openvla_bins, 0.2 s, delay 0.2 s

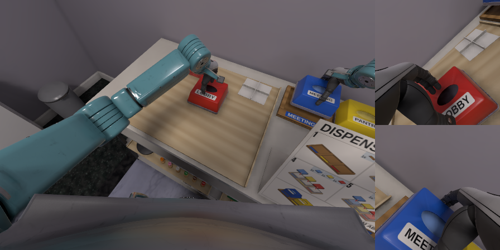R 527 -135 608, -2 45 89, 52 -76 39, 96, tips 15 -23 117, 21 115 119, 5 116 120. L 79 -158 609, 0 51 86, -47 76 -45, 56, tips 15 -11 125, 21 -82 125, 4 -83 125. Base. Camera 566, 0 -51 -86

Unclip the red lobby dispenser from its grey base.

129 133 143 127 123 132 255 129 128 128 128 128 128 128 127 129 128 128 128 128 128 128 149 128 128 128 128 128 128 128 128 128 128 128 128
